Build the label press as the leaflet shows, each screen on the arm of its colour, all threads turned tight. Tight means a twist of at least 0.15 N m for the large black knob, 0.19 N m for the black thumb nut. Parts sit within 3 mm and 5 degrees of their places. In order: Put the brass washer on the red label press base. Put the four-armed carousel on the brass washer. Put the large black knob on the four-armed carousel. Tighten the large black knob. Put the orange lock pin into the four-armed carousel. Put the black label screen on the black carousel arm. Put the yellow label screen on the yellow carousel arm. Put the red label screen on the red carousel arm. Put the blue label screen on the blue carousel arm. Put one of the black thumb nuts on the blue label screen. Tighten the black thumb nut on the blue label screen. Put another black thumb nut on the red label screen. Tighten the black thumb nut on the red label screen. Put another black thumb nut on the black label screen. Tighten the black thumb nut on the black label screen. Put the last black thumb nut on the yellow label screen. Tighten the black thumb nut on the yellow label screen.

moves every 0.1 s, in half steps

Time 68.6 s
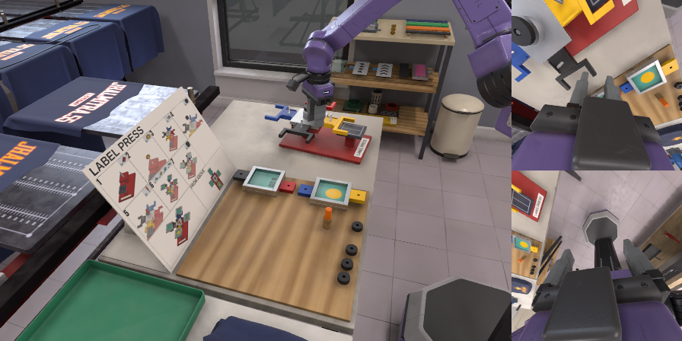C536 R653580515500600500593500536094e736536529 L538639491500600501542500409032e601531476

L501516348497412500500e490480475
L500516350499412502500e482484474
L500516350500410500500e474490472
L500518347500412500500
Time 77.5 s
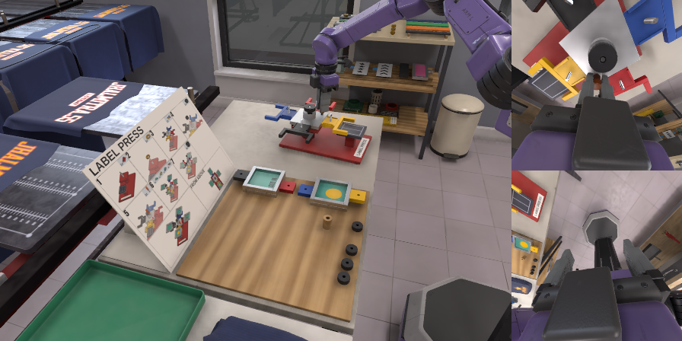C536 R653580515500600500593500536094e736536529 L550648533500600500467500594014e610551493

L501512498
L501512498
L501510498
L500506500
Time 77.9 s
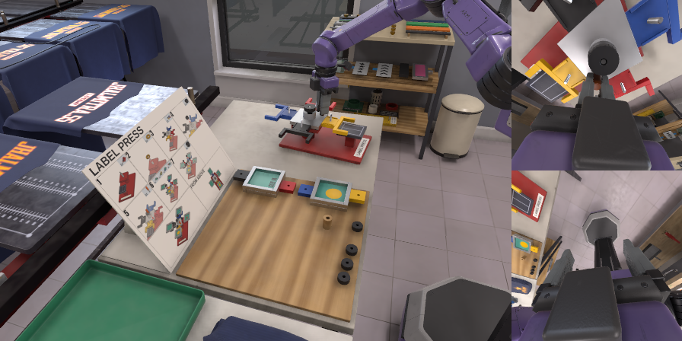C536 R654580515500600500593500536094e736536529 L550650533499600500467500594014e610552493

hold
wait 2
L499500502
hold
hold
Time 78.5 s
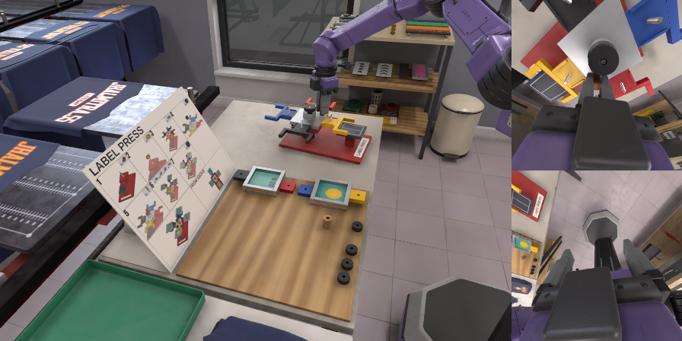C536 R654580515500600500593500536094e736536529 L550650533499600500467500594014e609552493

L500502500
hold
L501502498500500500511
hold
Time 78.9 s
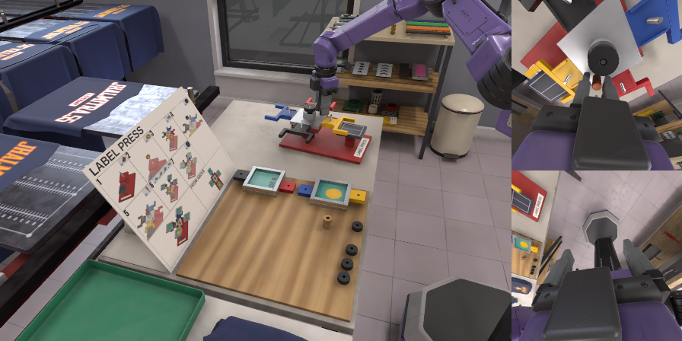C536 R654580515500600500593500536094e736536529 L550650533500600500467500594025e609552493

L500500500
hold
L500496500
L500484500
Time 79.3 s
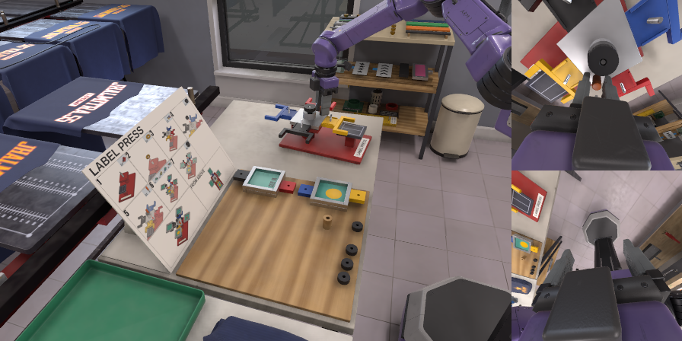C536 R654580515500600500593500536094e736536529 L550650533500600500467500594025e609552493

L498468499
L492442493500502500500
L479426479500506500528
L446432449500512500500
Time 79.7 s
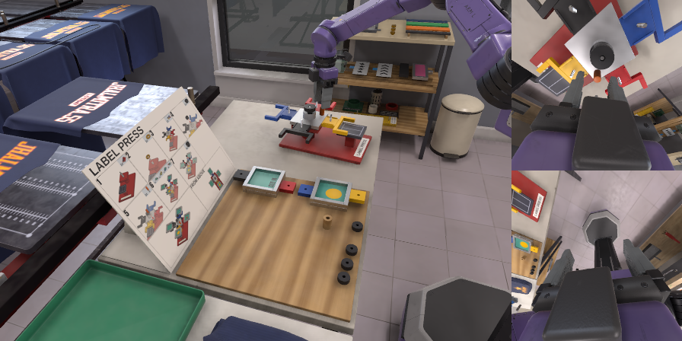C536 R654580515500600500593500536094e736536529 L548641531499600500469500595053e610547491

L414454419500518500500e451470471
L391474396498524499500e432482468
L383486391498530499500e422490465
L382494388500532500500e416496460
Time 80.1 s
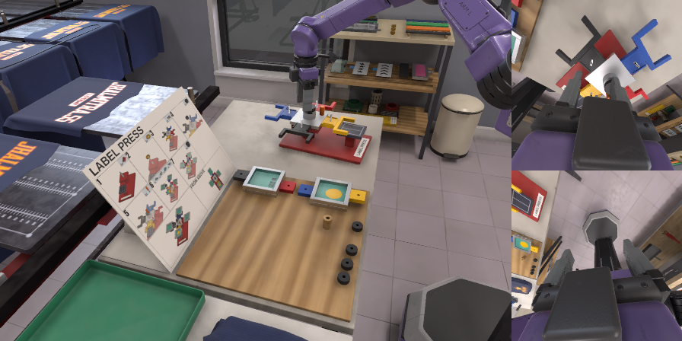C536 R653580515500600500593500536094e736536529 L530636514500600500483500599053e600543485

L382502388500534500500e412506456
L385512388500534500500e409516453
L384524390500536500500e405528450
L385536391499536502500e405540448
